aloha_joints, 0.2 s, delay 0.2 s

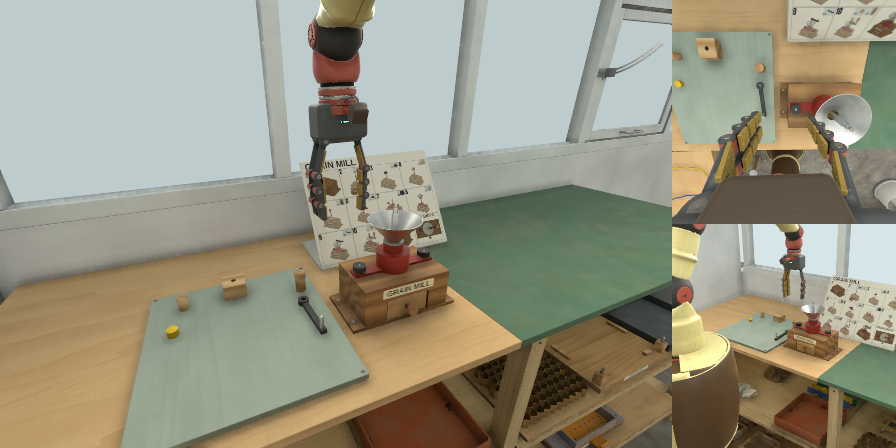R joints 20 24 26 76 -1 54 -1, 639 -228 234, -2 -1 -100, -32 -95 1, 73. Torso joints 342. Base. Camera 231 163 428, 68 -63 -38, -69 -73 -2
[0.357, 0.419, 0.459, 1.327, -0.011, 0.943, -0.022, 0.55, 0.342, 0.000, 0.000, 0.000]

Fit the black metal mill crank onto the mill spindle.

[0.270, 0.536, 0.515, 1.292, -0.002, 0.800, 0.028, 0.24, 0.342, 0.000, 0.000, 0.000]
